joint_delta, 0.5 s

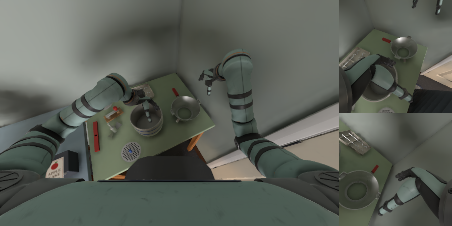R joints 33 17 -7 118 71 -135 63, 472 -169 294, 0 0 -100, 97 24 0, 81, tips 13 -10 103, 18 89 104, 3 90 105. L joints 35 43 -36 127 95 -101 103, 338 71 254, -47 -44 -77, -88 20 43, 81, tips 13 10 103, 20 -89 104, 6 -90 105. Torso joints 355. Base. Camera 78 1 691, 52 0 -85, 0 -100 0

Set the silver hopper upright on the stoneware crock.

R498499500501499501499500 L840437120310700681769500 T501 B500500500
